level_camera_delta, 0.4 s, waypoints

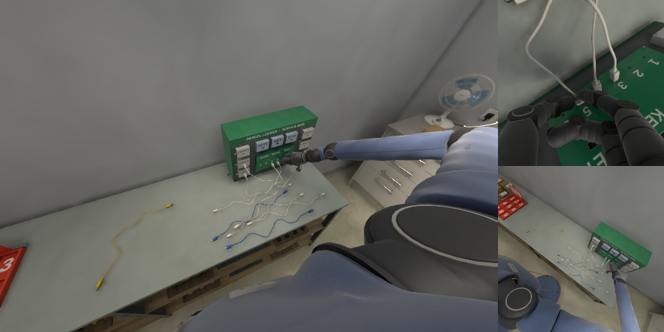R 243 811 796, -47 71 53, -84 -54 -3, 0, tips 0 -22 170, 15 5 173, -15 -25 119. Base. Head -24 47. Camera 927, 0 73 68, 100 0 0

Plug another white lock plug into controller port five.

R499500501500500500500t500530489i500480489m500500500 B500500500
